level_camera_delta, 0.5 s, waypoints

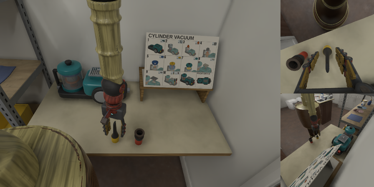R -71 632 446, 0 100 -1, -96 0 26, 61. Camera 703, 5 65 76, 100 -8 0

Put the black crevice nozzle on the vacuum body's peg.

R500534499501500500454
